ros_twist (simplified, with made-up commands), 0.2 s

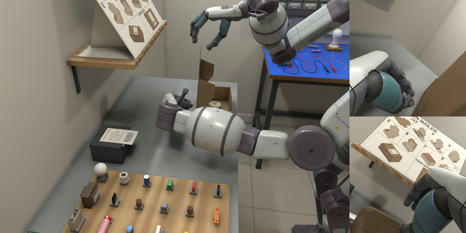R 670 -44 1112, 45 4 -89, 89 7 46, 40, tips 21 27 153, 30 88 155, 6 88 154. L 719 -17 848, -54 -70 -47, -79 61 0, 0, tips 21 -53 153, 30 -68 155, 6 -64 154. Base. Camera 580 1011 1467, 16 -82 -55, -98 -18 -1

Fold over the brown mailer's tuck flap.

right_twist: {linear: {x: 0.006, y: 0.000, z: -0.129}, angular: {x: 0.00, y: 0.06, z: 0.00}}
right_gripper: {position: 0.032}
right_thumb: {thumb_x: -0.003, thumb_y: 0.030, thumb_z: 0.003}
right_index: {index_x: 0.000, index_y: -0.024, index_z: 0.002}
right_middle: {middle_x: 0.001, middle_y: -0.026, middle_z: -0.003}
left_twist: {linear: {x: -0.028, y: -0.006, z: -0.005}, angular: {x: 0.00, y: 0.00, z: 0.00}}
left_gripper: {position: 0.000}
left_thumb: {thumb_x: 0.000, thumb_y: 0.000, thumb_z: 0.000}
left_index: {index_x: 0.000, index_y: 0.000, index_z: 0.000}
left_middle: {middle_x: 0.000, middle_y: 0.000, middle_z: 0.000}
cmd_vel: {linear: {x: 0.000, y: 0.000}, angular: {z: 0.00}}
